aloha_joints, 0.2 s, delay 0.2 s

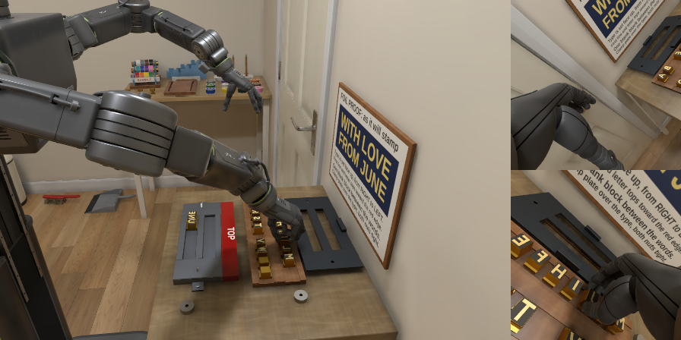R joints 87 28 -123 87 41 -46 92, 596 -129 39, 0 0 -100, 100 -1 0, 15, tips 12 25 104, 19 52 106, 6 52 105, -9 34 51, -17 33 46. L joints 113 66 -122 113 70 -45 42, 529 264 212, 0 0 -100, -97 26 0, 81, tips 13 10 103, 18 -89 104, 3 -90 105, -11 -90 102, -24 -88 86. Torso joints 856. Base. Camera 462 -766 555, 9 88 -47, 99 -11 0
[1.967, 1.145, -2.132, 1.979, 1.214, -0.793, 0.736, 1.00, 0.013, 0.010, 0.103, 0.018, -0.089, 0.104, 0.003, -0.090, 0.105, -0.011, -0.090, 0.102, -0.024, -0.088, 0.086, 1.512, 0.497, -2.145, 1.519, 0.717, -0.795, 1.599, 0.18, 0.012, 0.025, 0.104, 0.019, 0.052, 0.106, 0.006, 0.052, 0.105, -0.009, 0.034, 0.051, -0.017, 0.033, 0.046, 0.856, 0.000, 0.000, 0.000]

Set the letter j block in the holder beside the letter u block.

[1.969, 1.147, -2.132, 1.981, 1.215, -0.795, 0.736, 1.00, 0.013, 0.010, 0.103, 0.018, -0.089, 0.104, 0.003, -0.090, 0.105, -0.011, -0.090, 0.102, -0.024, -0.088, 0.086, 1.590, 0.544, -2.150, 1.723, 0.699, -0.911, 1.676, 0.00, 0.014, 0.044, 0.097, 0.018, 0.041, 0.102, 0.005, 0.042, 0.101, -0.009, 0.034, 0.049, -0.017, 0.033, 0.044, 0.855, 0.000, 0.000, 0.000]
